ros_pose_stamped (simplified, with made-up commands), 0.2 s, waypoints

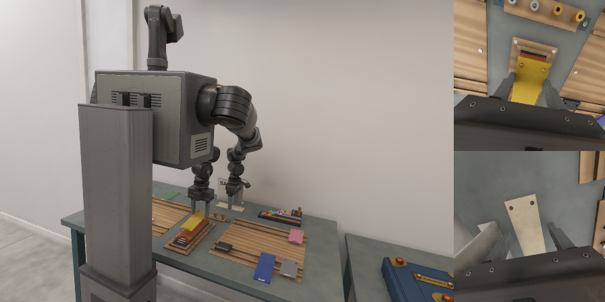R 581 -80 875, 0 0 -100, -100 -4 0, 74. L 294 -40 929, 0 0 -100, 6 -100 0, 57. Base. Camera -576 -549 1437, 89 41 -21, 43 -90 7
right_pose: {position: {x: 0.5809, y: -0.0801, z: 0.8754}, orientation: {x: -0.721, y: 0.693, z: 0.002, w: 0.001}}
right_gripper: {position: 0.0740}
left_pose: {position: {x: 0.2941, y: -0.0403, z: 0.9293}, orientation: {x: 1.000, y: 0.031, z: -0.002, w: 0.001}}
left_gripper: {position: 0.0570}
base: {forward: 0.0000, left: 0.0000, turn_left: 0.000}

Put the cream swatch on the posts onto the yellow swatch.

right_pose: {position: {x: 0.5812, y: -0.0791, z: 0.8632}, orientation: {x: -0.721, y: 0.693, z: 0.001, w: 0.002}}
left_pose: {position: {x: 0.2933, y: -0.0401, z: 0.9052}, orientation: {x: 1.000, y: 0.031, z: -0.002, w: 0.001}}
left_gripper: {position: 0.0471}
